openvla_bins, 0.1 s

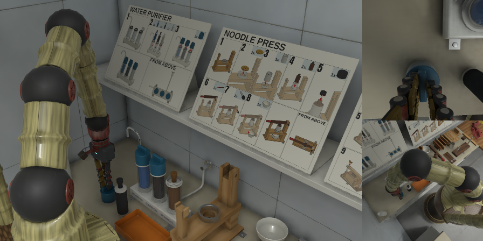R -288 244 1464, 4 89 45, 72 28 -63, 12. Camera 992, -1 -88 -48

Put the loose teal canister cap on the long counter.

128 128 128 128 128 128 86
